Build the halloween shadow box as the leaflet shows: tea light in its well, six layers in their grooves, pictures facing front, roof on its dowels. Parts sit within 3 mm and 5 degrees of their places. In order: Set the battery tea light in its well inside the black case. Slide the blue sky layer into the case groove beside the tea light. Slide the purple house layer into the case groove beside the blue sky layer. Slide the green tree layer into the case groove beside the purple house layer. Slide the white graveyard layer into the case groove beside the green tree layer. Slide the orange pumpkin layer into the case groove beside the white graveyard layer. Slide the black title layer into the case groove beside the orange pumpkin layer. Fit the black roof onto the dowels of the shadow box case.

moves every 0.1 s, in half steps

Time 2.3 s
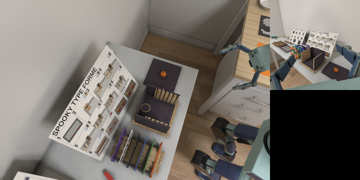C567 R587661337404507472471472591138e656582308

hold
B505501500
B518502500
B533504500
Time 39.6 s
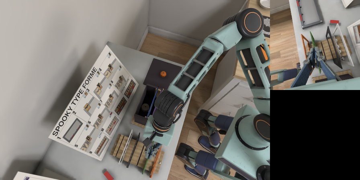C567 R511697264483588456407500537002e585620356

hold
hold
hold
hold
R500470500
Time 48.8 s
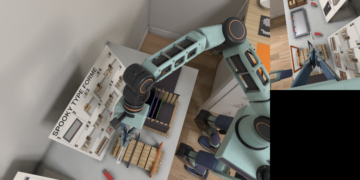C567 R487673274482587455407500537002e574626352

R519410515
R538428534
R557458554502500499500e556492530
R570484565
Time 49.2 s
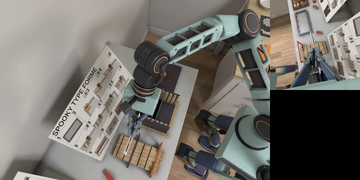C567 R497660283481588456407499537002e582620354

R572498569503498496500
R572502571
R574504570503500496500
R574502570503500496500
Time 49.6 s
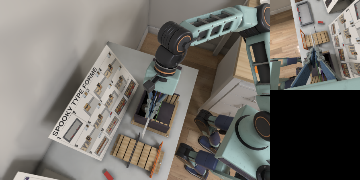C567 R511660296482588457407499537002e599622362

R575504571503498496500
R573508568503498496500
R562518558
R548528545
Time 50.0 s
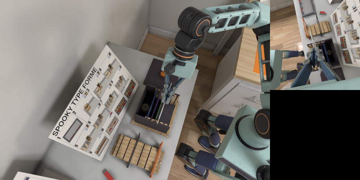C567 R527662312483589458407500537002e616627368

R526530525
R507522510
R499512503502500499500
R500504500502500499500
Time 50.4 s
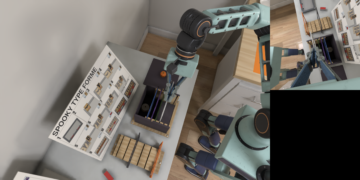C567 R529666314484590459407500537002e620630369

hold
hold
hold
R500506500
R499512498501500502500
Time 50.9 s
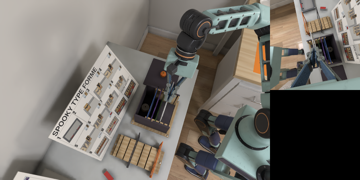C567 R529666314484590459407500537002e620630369

R500514500
R500512500
R499510498
R498510496
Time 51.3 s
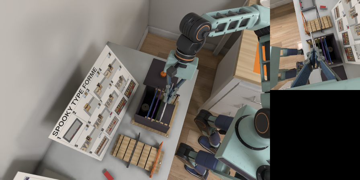C567 R529669314483590459407499537002e620631370

R500514500498500501500
R502522504495500503500
R503540505493500504500
R502558508492500502500
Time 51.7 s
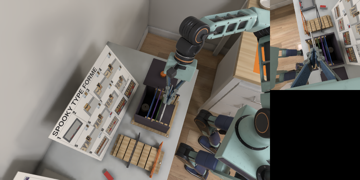C567 R530674314482588457407499537002e622635371

R501574506494500501500
R501580502
R502572499e507540510
R500556500e501530506
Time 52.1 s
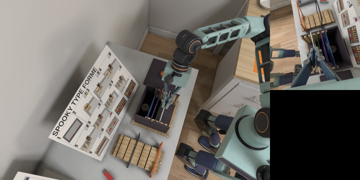C567 R530691314482587454407499536002e624645374

R500536500e502518504
R500520500e501508502
R500508500e501506502
hold
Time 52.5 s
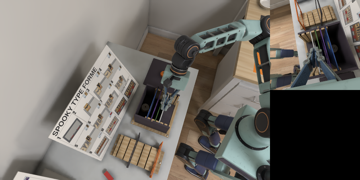C567 R530696314481587454407499537002e624648374

hold
R500502500500500500510
R500502500500500500503
R500502500
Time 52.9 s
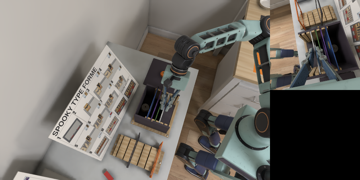C567 R530696314481587454407499537013e625648374

hold
hold
hold
hold
hold
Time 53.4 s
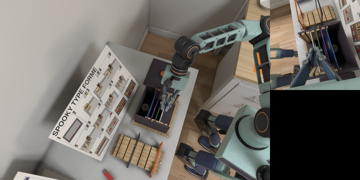C567 R530696314481587454407499537007e625648374

R498470501
R497442495
R494438463
R486452429502500499512
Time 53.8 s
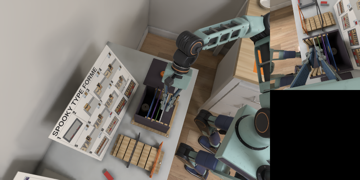C567 R529685309481587455407499537008e623642373

R481474406
R480492396
R480502396499500498500
R479504394
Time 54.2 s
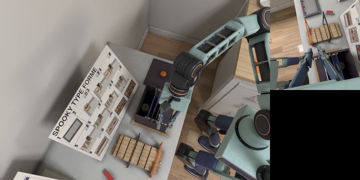C567 R525683290482588456407500537020e609632369

R477502395500500500500
R479504394
R482516404500500500500e427474463
R486526424500500500500e437488469
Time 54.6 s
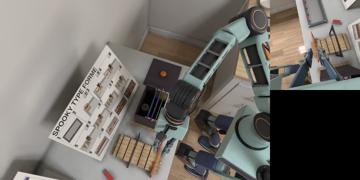C567 R520686265484589457407500536020e592624361

R490526455e463494481
R495520482e486500494
R499512498
hold
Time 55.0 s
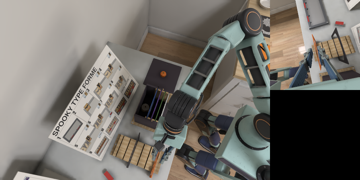C567 R519689261483588456407500536020e587623359

hold
hold
R497518499
R497534499
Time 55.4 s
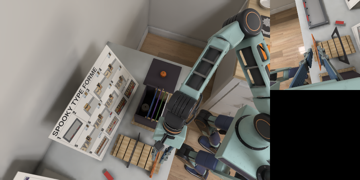C567 R519692261483588456407500536020e587624359

R497536499
R498528501
R497518499503500501500
hold
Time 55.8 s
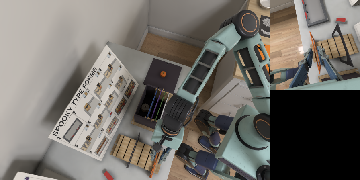C567 R518697261483589457407500536020e585625359

R502500499500500500500
R501500502500500500480
hold
hold
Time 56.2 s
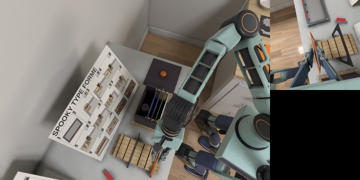C567 R519697261483589457407500536014e585625359

hold
hold
hold
hold
hold
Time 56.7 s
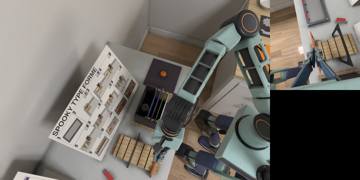C567 R519697261483589457407500536002e585625359

R500470500
R500438500
R502414499
R501400497
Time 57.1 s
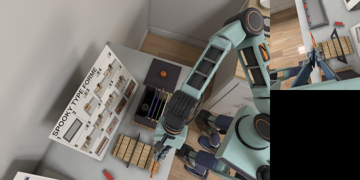C567 R519685261483589457407499536001e587621358

R500392500
R503396505
R510416533
R520438564
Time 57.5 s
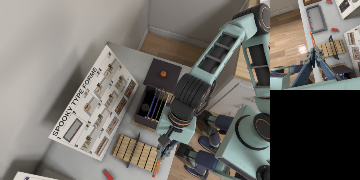C567 R520664264483589458407499537002e591616356

R526466590501500497500
R529488600
R531500603503498496500
R530504606505500497500
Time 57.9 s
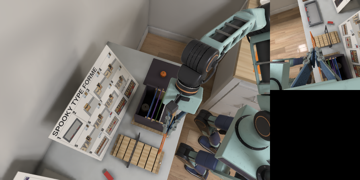C567 R525659282483589458407500537002e605622364

R529504604505500497500
R531506603
R527518592504500498500
R521530572504500498500
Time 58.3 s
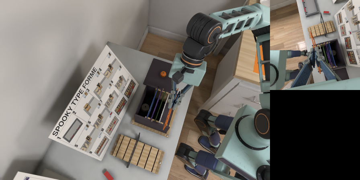C567 R532661307484590460407500537002e617629369

R512530541
R504524516
R499514503
hold
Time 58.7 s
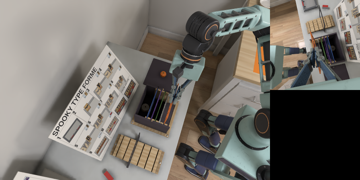C567 R534666312485591461407500536002e620633370

hold
hold
R500506500
R501512502
R501514502
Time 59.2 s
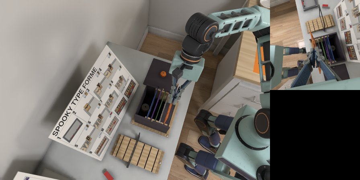C567 R534667312485591461407500536002e620633371

R500512500
R499512498
R499512498
R500514500e498516505
